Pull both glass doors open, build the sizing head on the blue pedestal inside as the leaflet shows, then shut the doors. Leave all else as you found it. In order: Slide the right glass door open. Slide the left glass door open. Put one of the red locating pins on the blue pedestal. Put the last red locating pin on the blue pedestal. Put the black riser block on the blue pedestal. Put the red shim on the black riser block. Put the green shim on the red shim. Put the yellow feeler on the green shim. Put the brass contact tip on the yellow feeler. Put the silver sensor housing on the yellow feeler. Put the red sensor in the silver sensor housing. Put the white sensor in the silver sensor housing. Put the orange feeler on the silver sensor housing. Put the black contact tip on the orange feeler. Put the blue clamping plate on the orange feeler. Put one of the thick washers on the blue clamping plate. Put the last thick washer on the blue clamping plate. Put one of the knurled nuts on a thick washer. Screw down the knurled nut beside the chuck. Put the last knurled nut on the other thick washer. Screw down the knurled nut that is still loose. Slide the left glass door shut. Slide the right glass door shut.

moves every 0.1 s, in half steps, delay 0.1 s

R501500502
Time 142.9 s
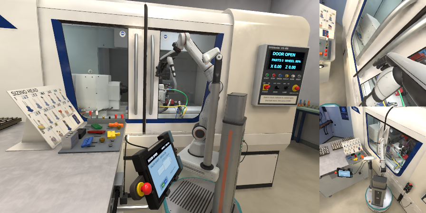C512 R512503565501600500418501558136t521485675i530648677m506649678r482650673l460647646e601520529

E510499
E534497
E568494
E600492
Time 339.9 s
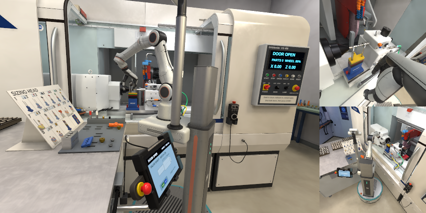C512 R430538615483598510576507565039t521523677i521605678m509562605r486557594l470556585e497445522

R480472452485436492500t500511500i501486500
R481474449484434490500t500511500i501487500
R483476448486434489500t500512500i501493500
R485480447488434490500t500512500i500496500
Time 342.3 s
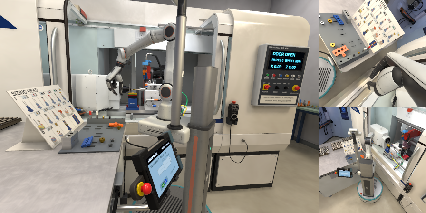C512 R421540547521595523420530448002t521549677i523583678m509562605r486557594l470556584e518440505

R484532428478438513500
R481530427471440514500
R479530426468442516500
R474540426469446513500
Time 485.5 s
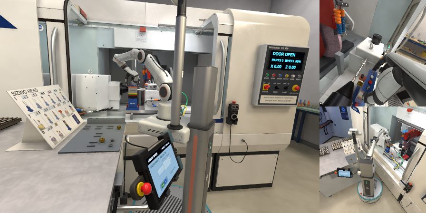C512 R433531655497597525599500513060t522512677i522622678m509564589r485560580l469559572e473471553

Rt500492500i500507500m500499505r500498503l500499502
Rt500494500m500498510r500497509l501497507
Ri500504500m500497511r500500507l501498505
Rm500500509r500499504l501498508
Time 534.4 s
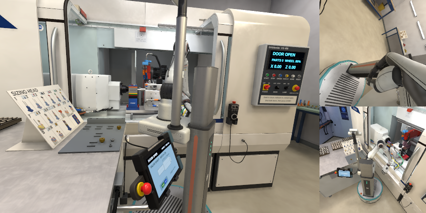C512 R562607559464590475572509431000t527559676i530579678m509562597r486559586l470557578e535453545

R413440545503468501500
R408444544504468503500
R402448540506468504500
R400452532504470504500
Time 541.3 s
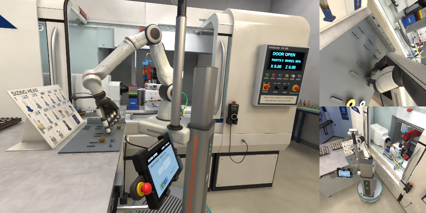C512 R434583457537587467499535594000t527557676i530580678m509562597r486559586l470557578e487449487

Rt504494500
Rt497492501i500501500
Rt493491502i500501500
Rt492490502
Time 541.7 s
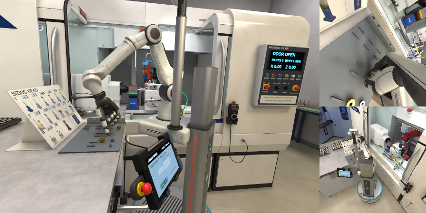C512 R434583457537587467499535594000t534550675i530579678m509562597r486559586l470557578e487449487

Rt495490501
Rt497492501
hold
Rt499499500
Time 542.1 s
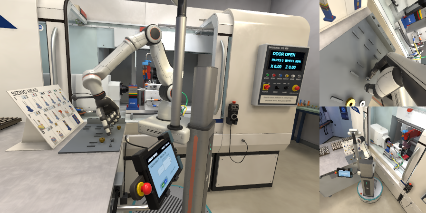C512 R434583457537587467499535594012t526538677i530580678m509562597r486559586l470557578e487449487

hold
R502498504
R500498509
R501498515
R500498518
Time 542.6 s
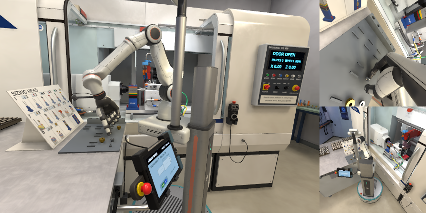C512 R434583458537587467499535593013t525537677i530580678m509562597r486559586l470557578e487448487

R500494518
R500492518
R503486514
R502482508
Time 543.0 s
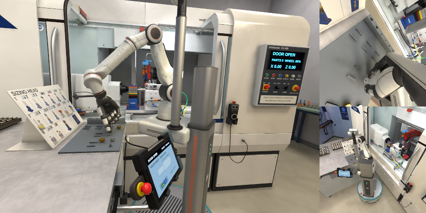C512 R434582461537587467500536593013t525537677i530580678m509562597r486559586l470557578e488448489

R500478504
R502480504
R502488504
hold
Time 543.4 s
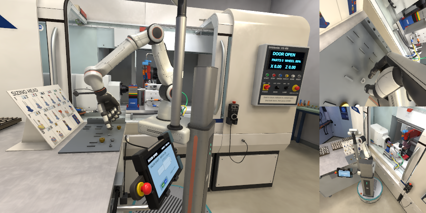C512 R434578462537587467499536593013t525537677i530580678m509562597r486559586l470557578e490447490

hold
hold
R504500498504498504500t499492498i497516500m499499509r500498508l501498507
R504504494510498511500t497491491i492525485
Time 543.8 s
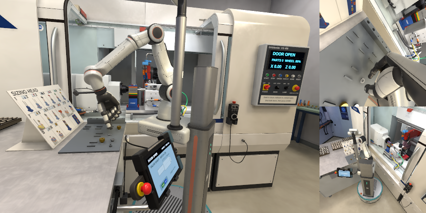C512 R434577463537587467500535593013t525537677i530580678m509562597r486559586l470557578e490447490

R506508490515498517500t498496482i494518478l500499505
R506512490521498521500t499500480i497507482r500500501
R507512487522496522500t500500489i501495493
R507514487522496522500t501504495i501497499
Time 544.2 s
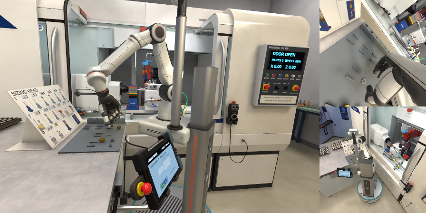C512 R434579461527594478494524597027t523532660i523600657m509561606r486557594l470555585e493446488

R507514487521496523500i500499500
R507514487521496523500t501510497i500496498m500500498r500500498l501500499
R506512490517498521500t500503499i500497500m500501500r500501500l501500500
R504510491515498517500t500503499i501496499m500500499r500500499l500500499
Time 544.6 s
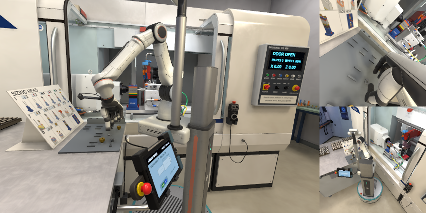C512 R434583460513599493489509599022t524536655i524597657m509561606r486557594l470555585e494447482

R504508494511498513500t500508497i501491497m500500496r500501497l500501497
R504506496509498509500t500498500i500499500m500500501r500500501l500500501
Rt500503499i500496499m500500499r500500499l501500499
R501500502t500496502i499505502m500501503r500500502l500499502
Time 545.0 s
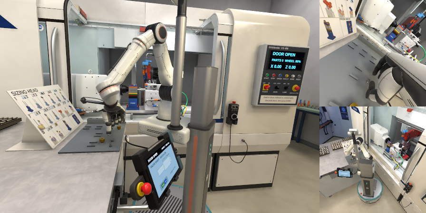C512 R434585458500600504487496599011t524543652i525589654m509561602r486557592l470556583e494449477

Rl500500501
hold
Rm500500501
hold
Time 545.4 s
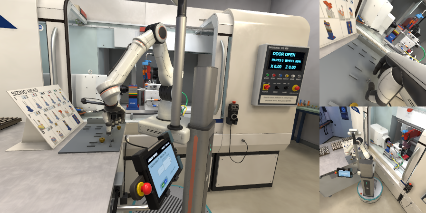C512 R434585458500600505487495599017t524539654i524594656m509562605r486557594l470556585e494449477

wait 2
R501504502
R499510503
R499516503
R499518503
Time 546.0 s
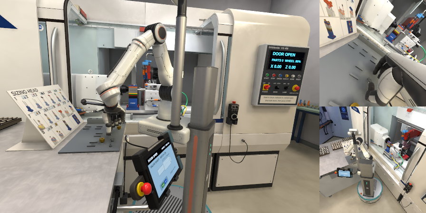C512 R434587458500600505486495599017t524539654i524594656m509562606r486557594l470556585e493449476

R499514503
R499508503498500501500
hold
hold
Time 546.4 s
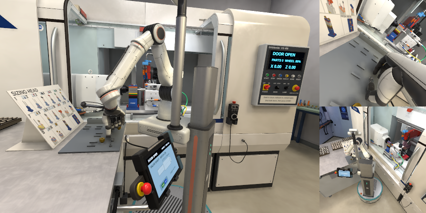C512 R434590458500600504487496599017t524539654i524594656m509562606r486557594l470556585e491450475

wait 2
R501500502
R501502502
R501504502
R501504502
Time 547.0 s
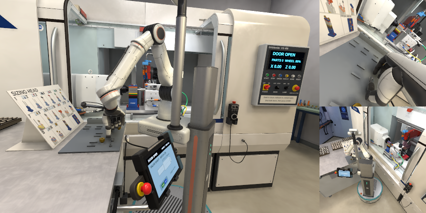C512 R434590458499600504487496599017t524539654i524594656m509562606r486557594l470556585e491450475

R501502502
R501498502
hold
hold
R501500502
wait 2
Rt500504500i500497500
Rt500505500i500495500
hold
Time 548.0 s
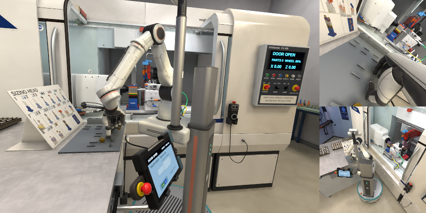C512 R434590458499600504487496599017t524540654i524594656m509562606r486557594l470556585e491451475

Ri500495500
Ri500495500
Rt500501500i501495500
Rt500502500i501495500
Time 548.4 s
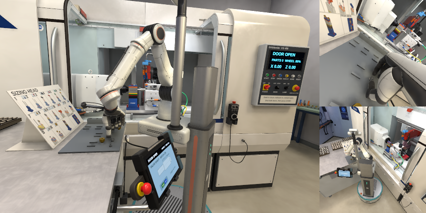C512 R434590458499600504487496599009t524545654i525589657m509562605r486557594l470556585e491451475

Rt500503500i501495500
Rt500504500i500495500
Ri500495500
Rt500500499i500499499
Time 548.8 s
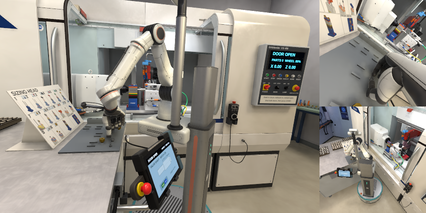C512 R434590458499600504487496599004t524547655i525584657m509562605r486557594l470556585e491451475

Rt501502499i501497498m500500497r500500498l501500498
Rm500499495r500500496l501501496
Rt501504499i501496499r500500496
Ri500496499m500500495r500500496l501501496
R501502502m500500495r500500496l500501497
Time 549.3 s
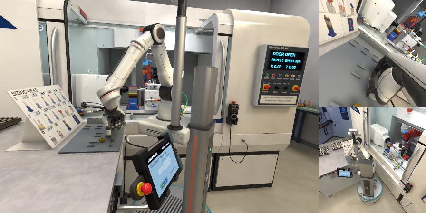C512 R434590458499600504487496599004t524547654i526583656m509561601r486557590l470556581e491451475

Rm500500496r500500496l500501497
Rm500500496r500501496l500501497
R501500502
Rm500501497r499501497l500501497
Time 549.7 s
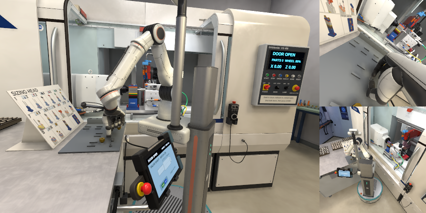C512 R434590458499600504487496599004t524547654i525583657m509561595r486558585l470558577e491451475

hold
Rm500502498r499502498
hold
hold
R501496502
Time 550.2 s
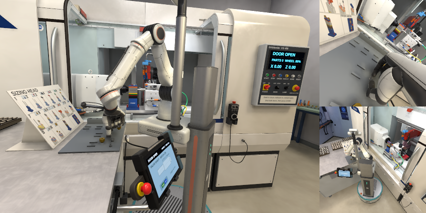C512 R434590458499600504487496599005t524547655i525583657m509563592r486560582l469559574e491451475

R501492502
R501486502
R501482502
R501480502
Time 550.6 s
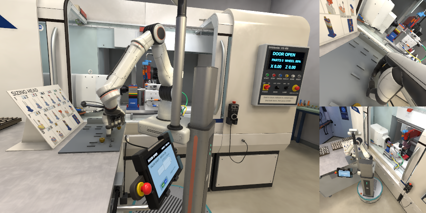C512 R434589458499600504487496599005t525547655i525583657m509564591r485560582l469559574e492450475

R501480502
R501480502
R501482502
hold
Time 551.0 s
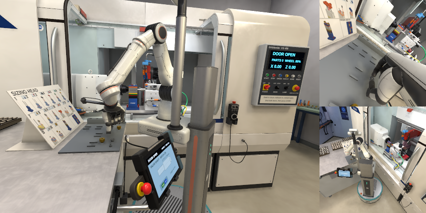C512 R434585458499600504487496599005t525547655i525583657m509564591r485560582l469559574e494449478

hold
hold
R501498502
hold
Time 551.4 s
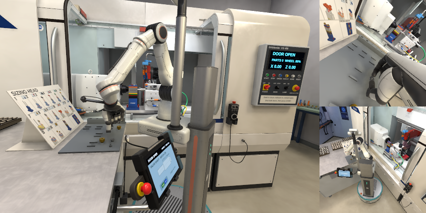C512 R434583458499600504487496599005t525547655i525583657m509564591r485560582l469559574e494448478

hold
R501496502
R502480504
R502462508500502500500
R500446527500504500500
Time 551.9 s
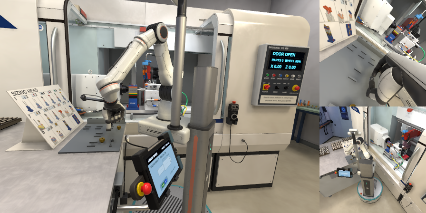C512 R434580459499600504487496599005t525547655i525583657m509564591r485560582l469559574e495448479

R498438550500506500500
R498442581500510500500
R497448606503512501500
R496454623504514500500
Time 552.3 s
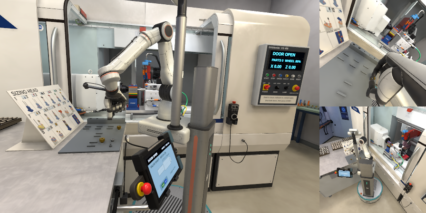C512 R433568472500600503492497600005t525547655i525583657m509564591r485560582l469559574e503443490

R495458625504514498500
R495460625504516498500
R496460627504516500500
R498462626505514502500
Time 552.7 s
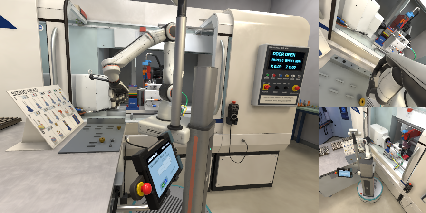C512 R432559498501600503503497600005t525547655i525583657m509564591r485560582l469559574e513441501

R497460629505514502500
R496458627506516499500t499504498i501496498
R497460624506516499500
R495460625506516499500
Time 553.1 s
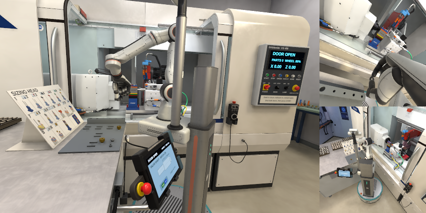C512 R431550525502600503514497599005t524547655i526583657m509564591r485560582l469559574e522441505

R495460625506516499500
R495460625506514499500
R496458627506514499500
R497458624504514500500
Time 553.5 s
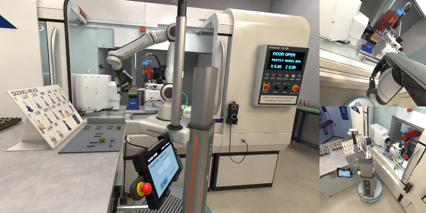C512 R430543549503600503523496597005t523547654i526583657m509564591r485560582l469559574e521441504

R495460625504516500500
R495460625506516499500
R495460625506514499500
R496458627504514500500
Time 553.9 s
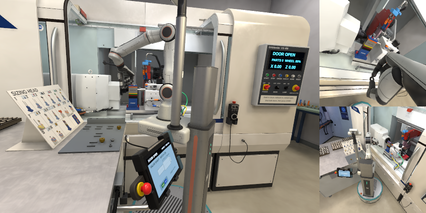C512 R429533579504600503535496594005t523547654i526583657m509564591r485560582l469559574e513441506

R496460627504514500500
R496460627506514499500
R495460625506514499500
R494458628504514500500
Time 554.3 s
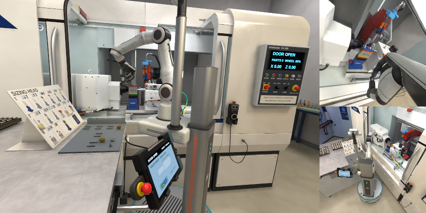C512 R428524606505600503545495589005t523547654i526583657m509564591r485560582l469559574e502443515

R497460624504516500500
R497460624504516500500
R495462625504514500500
R496476618503512501500
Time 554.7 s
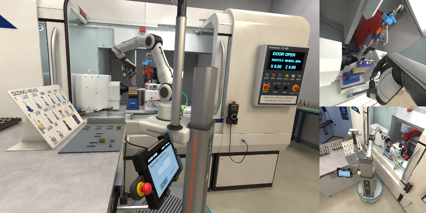C512 R427516633506600503555494583005t523547654i526583657m509564591r485560582l469559574e489450530

R496494609503510501500
R496520587504506500500
R496540560504504500500
R496540533
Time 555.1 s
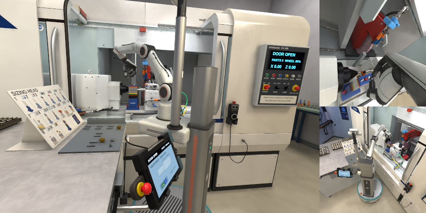C512 R426517654506600503560494580005t523547654i526583657m509564591r485560582l469559574e478463547

R498530519
R498516505t502504499
hold
R499498498
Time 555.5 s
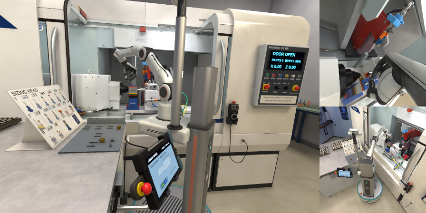C512 R425522658506600504561493579005t524547655i526583657m509564591r485560582l469559574e476467550

hold
hold
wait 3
R502498495
hold
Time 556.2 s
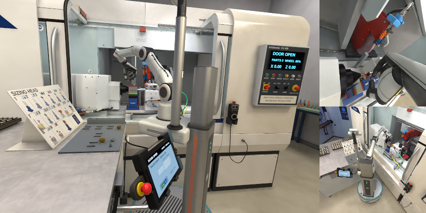C512 R425522658506600504561493579005t525547655i526583657m509564591r485560582l469559574e476467550

hold
hold
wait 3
R504504498498498501500
R504512498497496499500
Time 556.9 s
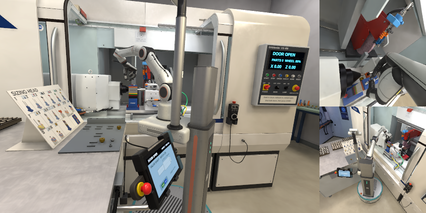C512 R425522658506600504560493579005t525547655i526583657m509564591r485560582l469559574e476466550

R504518498497496499500
R503522496496496500500
R503518496
R504510498
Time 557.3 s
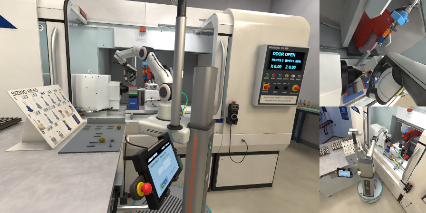C512 R425527657506600501558495581005t525547655i526583657m509564591r485560582l469559574e477466550

R504504498500498500500
hold
hold
hold
hold
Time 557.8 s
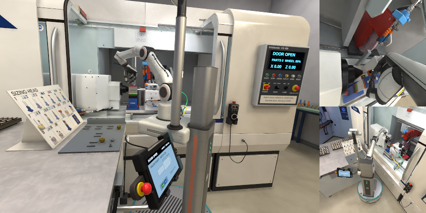C512 R426528657506600501557495582005t525547655i526583657m509564591r485560582l469559574e477466550

R501498497
R501500497
R501502497
R501504497
R501504497
R502502499t499504498
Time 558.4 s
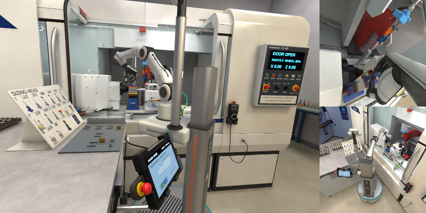C512 R425529657506600501557495582005t525547655i526583657m509564591r485560582l469559574e477466550

R502504499
R502506499
R501506497t500503498
R501504497t500502499i500498499m500499502r500500501l501499501
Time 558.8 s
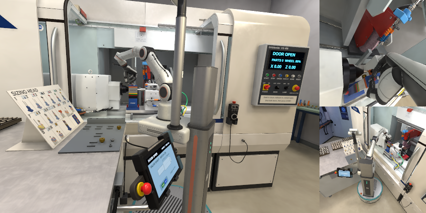C512 R425531657506600501557495582005t523547655i526583657m509564591r485560582l469559574e477466550

Rt501502499m500499503r500499502l501499502
Rm500499504r500499503l501499503
hold
hold
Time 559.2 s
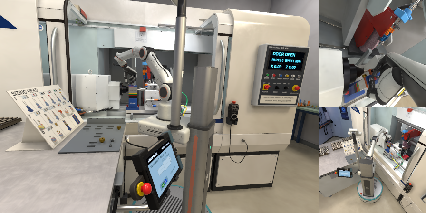C512 R425531657506600501557495582004t524547654i525583657m509562595r486559584l470558577e477466550

Rt500501499i500499499
Rt499500500i500499500m500500499r500500499l500500499
Rt500499500i500501500
Rt500498500i500502500
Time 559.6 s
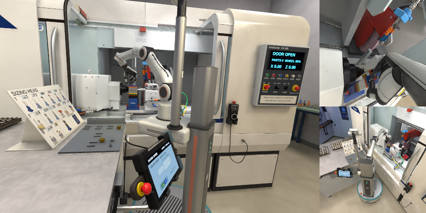C512 R425531657506600501557495582005t524547654i525583657m509562595r486559585l470557577e477466550

Rt500497500i499504500
Rt500492500i499509500m500500503r500500503l501499503
Ri499509499m500501505r500501505l501498504
Rt500496500m500500508r500500505l501498504
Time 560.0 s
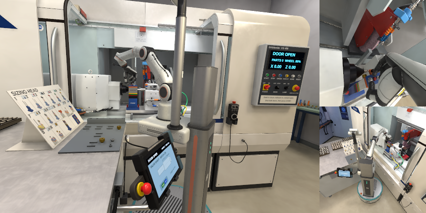C512 R425531657506600501557495582014t524541654i525590657m509562596r486559586l469557578e477466550

Ri500502500m500499507l501499504
Rm500499505r500500503
R504496491r500500503l500500502
R505494479r500499502l500500502
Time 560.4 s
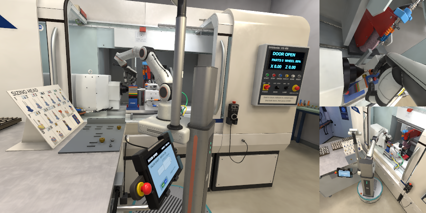C512 R425531657506600501557495582018t523539654i524594657m509561605r486559591l470555583e477466550

R508488458r500499502
R513482431
R515476417r500499501
R515476419
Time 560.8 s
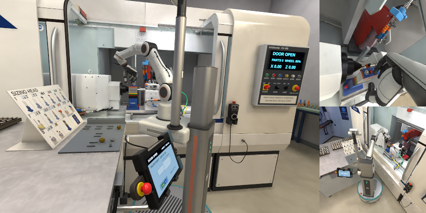C512 R427528646506600502557495582018t524539654i524594657m509561605r486558593l470555584e481459543

R512482429
R513484440
R509488460
R506494481
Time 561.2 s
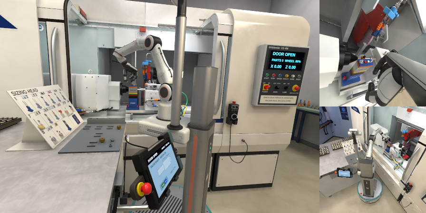C512 R430525632506600503557495582018t524539654i524594657m509561605r486557594l470555584e488451532

hold
R502500499
hold
R503502483t500499500i499502500
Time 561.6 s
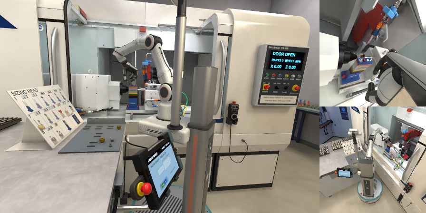C512 R430524631506600502557495582018t524539654i524594657m509561605r486557594l470555584e488451531

R505508457
R506514426500498500500i500501500
R507518403500496500500
R509524384500496500500
